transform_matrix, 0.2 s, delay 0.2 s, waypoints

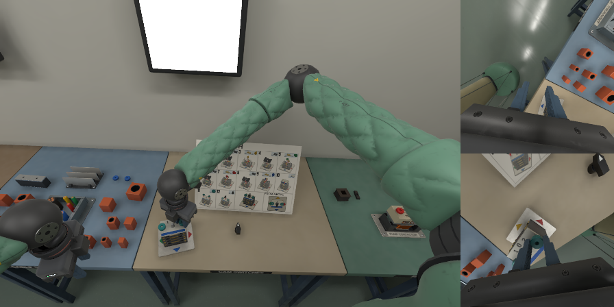R 631 -51 996, 0 -1 -100, -94 -33 0, 23. L 648 222 1101, 0 0 -100, 87 -50 0, 33. Base. Camera 274 112 1681, 49 -54 -69, -70 -71 5
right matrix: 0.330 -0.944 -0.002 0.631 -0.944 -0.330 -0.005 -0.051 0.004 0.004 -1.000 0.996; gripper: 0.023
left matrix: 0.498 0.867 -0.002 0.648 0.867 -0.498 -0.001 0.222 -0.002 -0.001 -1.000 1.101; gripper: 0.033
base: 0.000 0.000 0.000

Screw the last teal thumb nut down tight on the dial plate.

right matrix: -0.160 -0.987 0.001 0.632 -0.987 0.160 0.001 -0.050 -0.002 0.000 -1.000 0.995; gripper: 0.019
